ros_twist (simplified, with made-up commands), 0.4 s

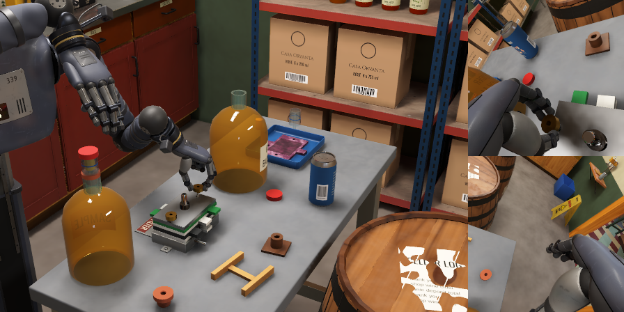R 494 34 459, 0 0 -100, 100 0 0, 96, tips 15 -12 123, 21 106 124, 4 106 125, -13 107 122, -28 104 102. L 374 371 109, 0 0 -100, -51 -86 0, 21, tips 15 -29 123, 24 -65 125, 6 -65 125, -11 -43 56, -22 -42 51. Camera 1517 -562 987, -65 60 -47, 68 73 0

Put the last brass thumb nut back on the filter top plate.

right_twist: {linear: {x: 0.000, y: 0.000, z: 0.000}, angular: {x: 0.00, y: 0.00, z: 0.00}}
right_gripper: {position: 0.096}
right_thumb: {thumb_x: 0.000, thumb_y: 0.000, thumb_z: 0.000}
right_index: {index_x: 0.000, index_y: 0.000, index_z: 0.000}
right_middle: {middle_x: 0.000, middle_y: 0.000, middle_z: 0.000}
right_ring: {ring_x: 0.000, ring_y: 0.000, ring_z: 0.000}
right_little: {little_x: 0.000, little_y: 0.000, little_z: 0.000}
left_twist: {linear: {x: 0.000, y: -0.002, z: -0.024}, angular: {x: 0.00, y: 0.00, z: 0.00}}
left_gripper: {position: 0.006}
left_thumb: {thumb_x: 0.000, thumb_y: 0.000, thumb_z: 0.000}
left_index: {index_x: 0.000, index_y: 0.000, index_z: 0.000}
left_middle: {middle_x: 0.000, middle_y: 0.000, middle_z: 0.000}
left_ring: {ring_x: 0.000, ring_y: 0.000, ring_z: 0.000}
left_little: {little_x: 0.000, little_y: 0.000, little_z: 0.000}
